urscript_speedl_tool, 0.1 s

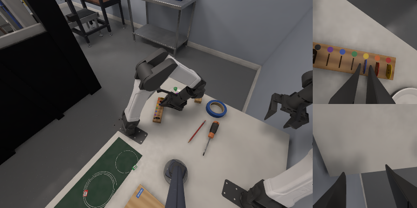R 541 508 255, 0 100 2, -85 -1 52, 75. L 33 596 418, -48 87 10, 20 0 98, 16. Camera 635, 0 82 57, 100 0 0

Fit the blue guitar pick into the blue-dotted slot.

speedl(in_tool([0.000, 0.000, 0.000, 0.00, 0.00, 0.00]), a=5) # right
rq_move(0) # right
speedl(in_tool([0.000, 0.000, 0.000, 0.00, 0.00, 0.00]), a=5) # left
rq_move(255) # left
